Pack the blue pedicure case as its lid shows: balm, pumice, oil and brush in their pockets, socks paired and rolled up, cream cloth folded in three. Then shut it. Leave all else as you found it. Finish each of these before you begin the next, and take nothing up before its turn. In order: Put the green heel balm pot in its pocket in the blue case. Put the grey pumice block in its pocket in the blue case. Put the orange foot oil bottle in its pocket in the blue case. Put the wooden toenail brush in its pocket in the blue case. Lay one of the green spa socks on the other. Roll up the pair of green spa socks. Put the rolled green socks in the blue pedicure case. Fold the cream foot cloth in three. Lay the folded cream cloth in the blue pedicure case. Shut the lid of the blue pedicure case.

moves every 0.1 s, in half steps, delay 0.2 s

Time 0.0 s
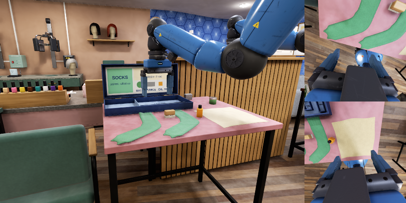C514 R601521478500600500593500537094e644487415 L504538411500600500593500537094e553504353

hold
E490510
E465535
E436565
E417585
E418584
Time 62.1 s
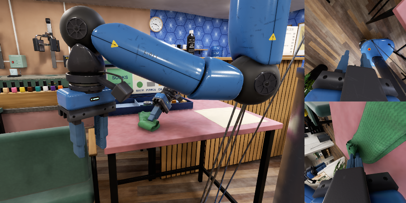C514 R497574433450564442542577548005e592514427 L467550330494600505567500574038e547514333

hold
hold
R500500500498500501514
hold
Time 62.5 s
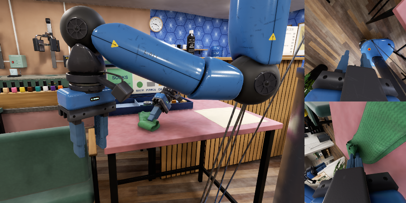C514 R496574433450564442542577548005e592514428 L467550330494600505567500574038e547514333

hold
hold
hold
hold
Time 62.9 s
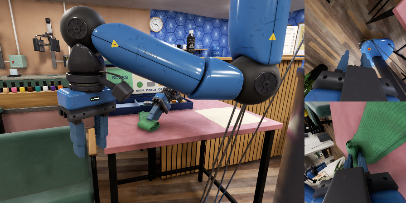C514 R496574433449563442542577548019e592514428 L467550330494600505567500574038e547514333

R511502509509500492500
R527506529529498476500
R536500540543498464500
R530480535546500459500
R517462520546500459500
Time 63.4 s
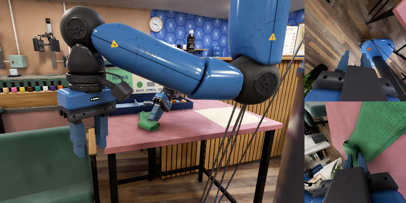C514 R499574436455573448548569555019e593514427 L467550330494600505567500574038e547514333

R500450500547500460500 L500500500
R479456478547500460500
R457476452543500461500
R443494435540500464500
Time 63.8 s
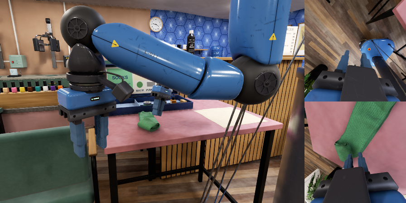C514 R503567441482596478563529573019e590514428 L467550330494600505567501574038e547514333

R439500431539500465500
R451498442531500474500
R477496470515500487500
R496498493
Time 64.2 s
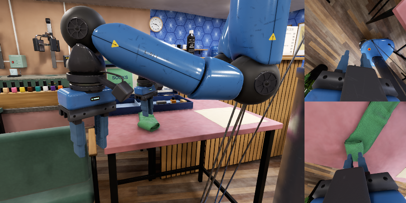C514 R492565428510599510565486575019e566510426 L467550330494600505567501574038e547514333

hold
R503500503
hold
R500502500500500500521
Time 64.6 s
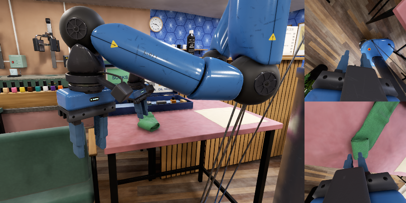C514 R489564424515597517564477573019e559508424 L467551330494600505567500574038e547514333

R501514502
R504528505
R506536508
R508536506
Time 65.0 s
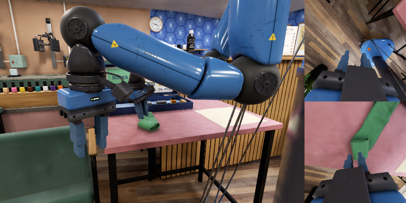C514 R489566424515597517564477573022e560508424 L467551330494600505567500574038e547514333

R507534505
R504532505
R501532502
R500528500
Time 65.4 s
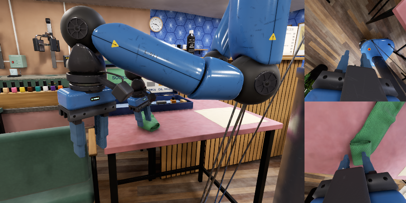C514 R491573426515597517564477573040e561508424 L467550330494600505567500574038e547514333

R500518500
hold
hold
hold
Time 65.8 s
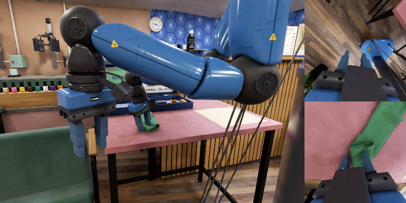C514 R490579426515597517564477573041e560508424 L467550330494600505567500574038e547514333

hold
hold
R505506503498500501460
R509508508
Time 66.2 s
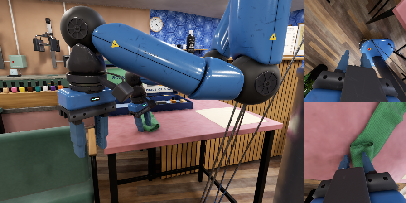C514 R491579426516597518564477573041e560508424 L467551330494600505567500574038e547514333

R512510511
R512510511
R513512512
R509514511
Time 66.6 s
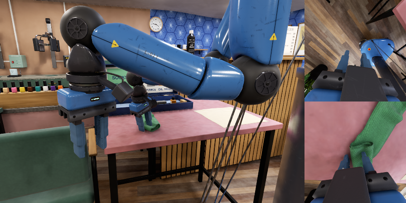C514 R492579427515597518564477573033e561509425 L467550330494600505567500574038e547514333

hold
hold
hold
hold
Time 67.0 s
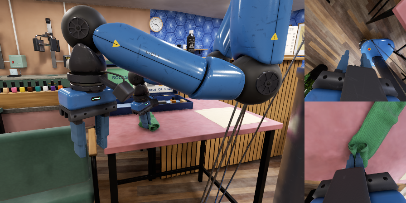C514 R493578429515597518564477573007e563509425 L467550330494600505567500574038e547514333

hold
hold
R505496506485484510500
R506472513471468519500
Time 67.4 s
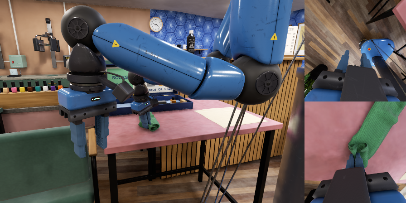C514 R493578429515597517564477573007e563509425 L467550330494600505567500574038e547514333

R508460522467464523500
R508454528466462521500
R510458534464462517500
R509466539465462514500
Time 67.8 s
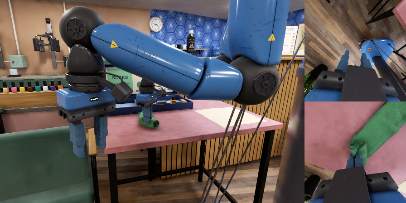C514 R494572432500600499548501588007e573512428 L467551330494600505567500574038e547514333

R508476543463464512500
R509484548462464508500
R510494549463462505500
R511504551461462504500
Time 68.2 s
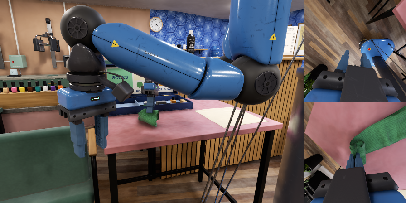C514 R496565441494595471521530593006e576513432 L467550330494600505567500574038e547514333

R513512549462462501500
R512518545463464500500
R507522533469470497500
R506522523476476497500
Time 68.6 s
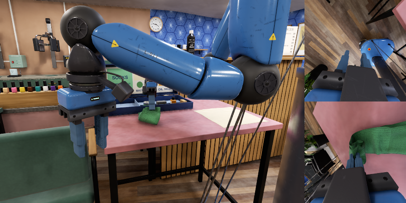C514 R499566452505582443495557582006e566509443 L467550330494600505567500574038e547514333

R505522519481478495500
R506516513485484497500
R505506506493492498500
hold
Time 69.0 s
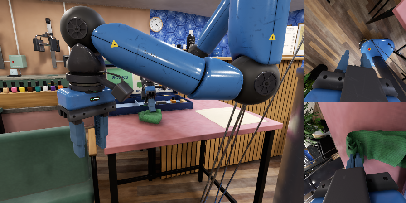C514 R499571457518570431483572568006e551500455 L467550330494600505567500574038e547514333

hold
hold
hold
hold
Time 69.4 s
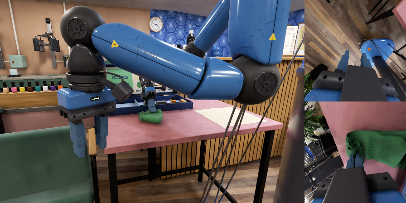C514 R500572458520569430482573566006e548497458 L467550330494600505567500574038e547514333

hold
R500500500498500501514
hold
hold
hold
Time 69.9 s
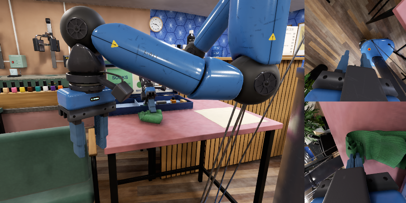C514 R500572458519569430482573566006e548497458 L467551330494600505567500574038e547514333

R498488507
R494470524
R490462529507502505500
R490466519516504513500
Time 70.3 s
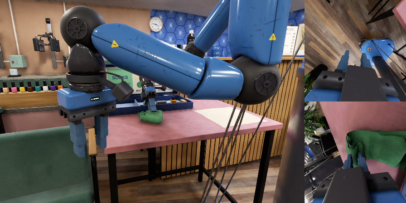C514 R500571458519568430482573566020e548497458 L467550330494600505567500574038e547514333

R494472508521506519500
R496474495526512515500
R502478477534520503500
R503482463539526491500
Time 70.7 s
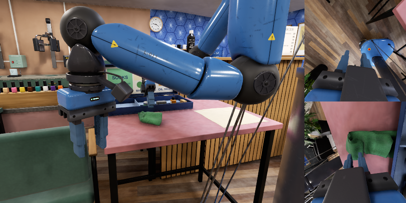C514 R498563463511577437478564574020e555502454 L467551330494600505567500574038e547514333

R505490459540528482500
R506498458541526484500
R506504461545526491500
R503506463547524497500
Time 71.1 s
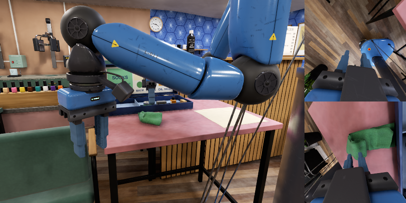C514 R498559457506591460495540591020e565509442 L467550330494600505567500574038e547514333

R503508463548524499500
R505508462550524500500
R505508462550524500500
R503504469540520501500
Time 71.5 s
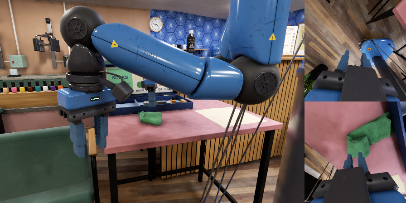C514 R499561448505600494515506599020e573512432 L467550330494600505567500574038e547514333

R501502486520510499500
hold
R500500500
hold
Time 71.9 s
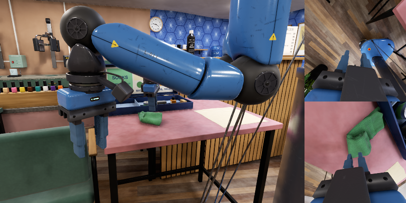C514 R500562442506597521528478593020e576513428 L467551330494600505567500574038e547514333

R500508497498500501526
R499524496
R500538494
R498542494
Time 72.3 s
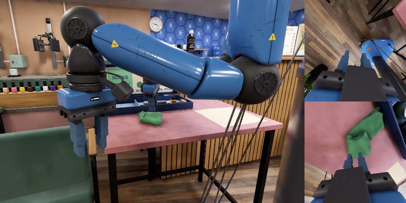C514 R500562442506598521528478594020e576513428 L467550330494600505567500574038e547514333

R498542494
R499540496500500500500
R500538497
R499534498
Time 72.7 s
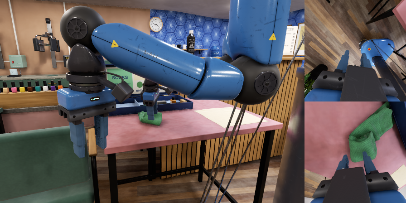C514 R499571441506598521528478594046e576513428 L467551330494600505567500574038e547514333

R500526500
R500512500
hold
hold
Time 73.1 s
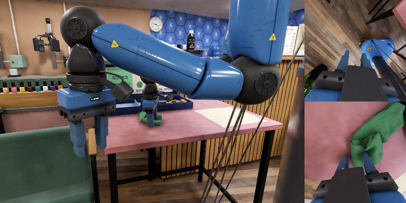C514 R499579440507598521528478594046e575512428 L467550330494600505567500574038e547514333

hold
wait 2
R502506506500500500460
R505506512500500500460
R506508516502500499460
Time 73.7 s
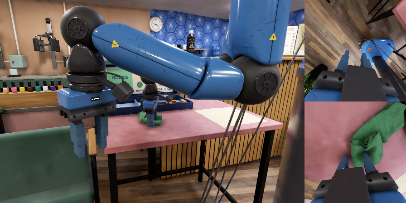C514 R499579440506598521528478594046e575512428 L467550330494600505567500574038e547514333

R505510519502500499460
R506508516
R507510512
R505510509
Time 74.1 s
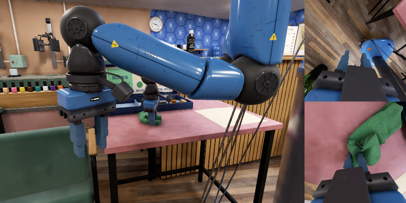C514 R500579443506597521528478593013e576512428 L467550330494600505567500574038e547514333

hold
hold
hold
hold
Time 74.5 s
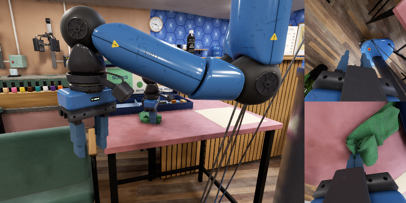C514 R500579444506597522528478593006e576513428 L467551330494600505567500574038e547514333

hold
R504490507486486502500
R502470512471470503500
R499460517465466506500
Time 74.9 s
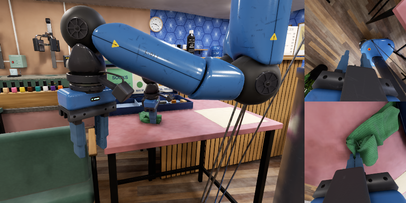C514 R500579444505598520527479594006e576513428 L467551330494600505567500574038e547514333

R497458524467466504500
R495460528467466501500
R495464531467466499500
R494472536466464497500
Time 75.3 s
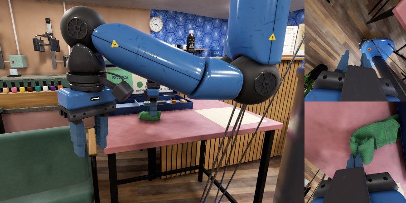C514 R500570449500600496502504600006e578513431 L467550330494600505567500574038e547514333

R492480540466464494500
R490488545469466492500
R490494547469466492500
R490502547469464492500
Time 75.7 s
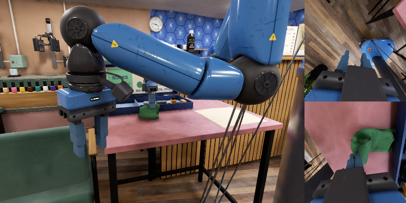C514 R498565457508596472477529593006e568510438 L467550330494600505567500574038e547514333

R492508546472464492500
R494512536479470491500
R495514525486478493500
R497516518489482493500
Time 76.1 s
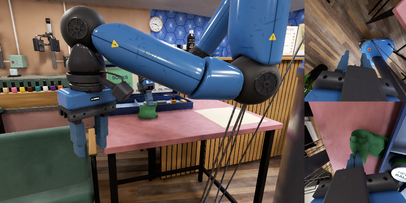C514 R496566467523586455457551575005e552501452 L467550330494600505567500574038e547514333

R497516518491482495500
R499508511492488496500
R501502504
R503502500500498500500
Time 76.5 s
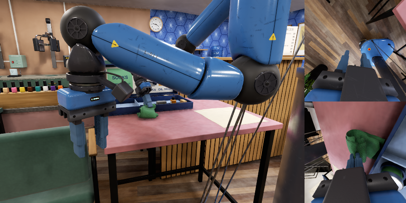C514 R495569472534581452450559564005e538489461 L467550330494600505567500574038e547514333

hold
hold
hold
hold
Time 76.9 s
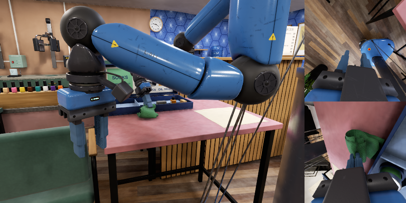C514 R495569472534581452450559563005e536486462 L467550330494600505567500574038e547514333

hold
R500500500500500500514
hold
hold
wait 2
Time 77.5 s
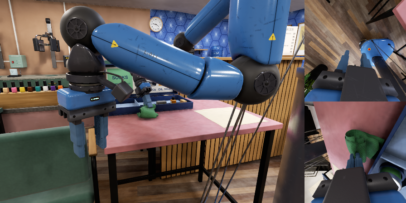C514 R495569472534581452450559563010e536486462 L467551330494600505567500574038e547514333

hold
R497488505
R489466515
R484460519504500505500
R488468513510504512500
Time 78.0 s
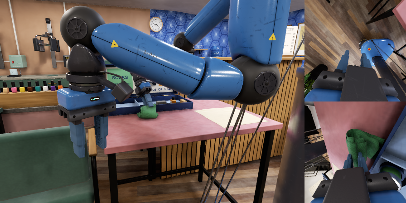C514 R495568472534581452450559563019e536486463 L467551330494600505567500574038e547514333

R494476505514506517500
R494478502516506516500
R495480494522510513500
R499486477529518510500
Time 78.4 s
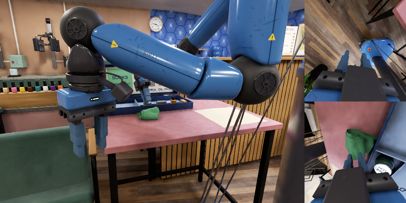C514 R492561475527586457447551568019e543493459 L467551330494600505567500574038e547514333

R504494465535524507500
R508502462538524508500
R507506465540524511500
R506508466543524516500
